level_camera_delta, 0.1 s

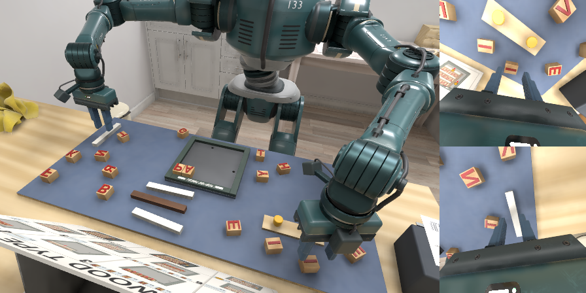R -337 412 612, 0 100 1, -96 -1 29, 29. L 196 406 220, 0 100 0, 100 0 4, 42. Base. Camera 1248, 3 61 79, 100 -5 0

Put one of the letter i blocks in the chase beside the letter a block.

R500500500 L498507499 B500500500
